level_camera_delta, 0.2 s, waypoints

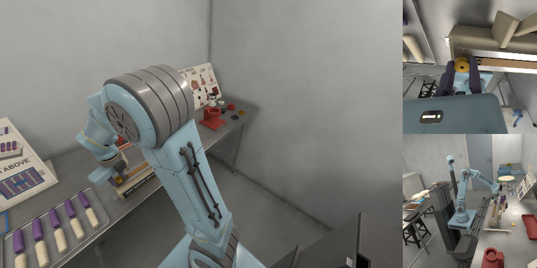R -306 468 333, -1 100 0, 41 0 91, 27. Base. Camera 551, 0 62 78, 100 0 0

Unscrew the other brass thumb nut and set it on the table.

R495500500500457500473 B500501500
